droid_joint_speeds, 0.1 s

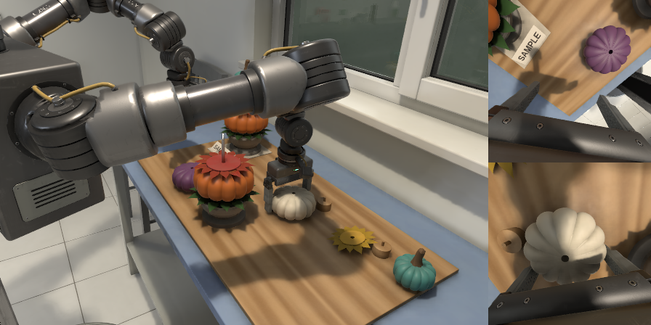R joints 105 34 -127 94 -61 10 76, 552 -310 31, 0 0 -100, -96 29 0, 108. L joints 118 5 -119 99 -59 24 -74, 506 56 144, 0 -1 -100, -98 -22 0, 110. Torso joints 629. Base. Camera -135 -777 583, 65 59 -47, 68 -74 2

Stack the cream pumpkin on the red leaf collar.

[0.17, 0.04, 0.06, 0.10, -0.14, 0.10, 0.04, 0.10, 0.00, 0.01, 0.00, 0.02, 0.00, -0.01, 0.01, 0.00, 0.001, 0.000, 0.000, 0.00]
